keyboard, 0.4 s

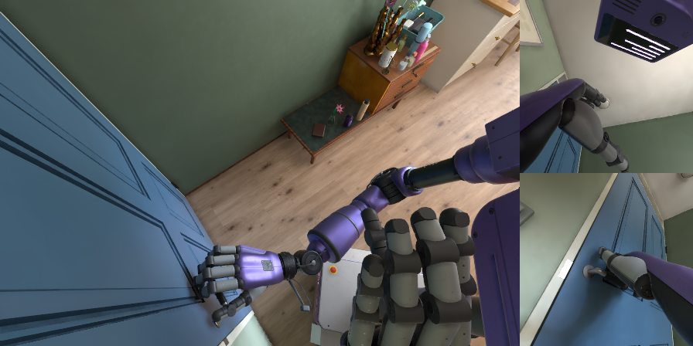R -203 888 -22, -89 33 -31, -38 -92 13, 0, tips 113 167 139, 40 140 184, 9 147 194, -23 137 185, -56 120 159. L 174 366 80, -8 -28 96, 0 96 28, 168, tips 26 19 216, 37 -183 218, 7 -183 219, -22 -184 213, -49 -181 180. Camera 1867, -5 91 41, 100 5 0

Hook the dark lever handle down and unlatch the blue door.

R> d4 f28 s7
